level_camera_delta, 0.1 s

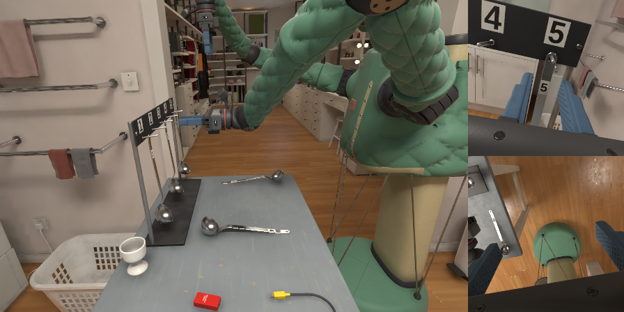R -95 -40 1061, 0 100 0, 1 0 100, 110. L -169 174 799, -100 0 -1, -1 0 100, 31. Camera 405, -1 35 94, 100 4 0

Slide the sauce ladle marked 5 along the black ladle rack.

R500500500500500500500 L533494496500500501540
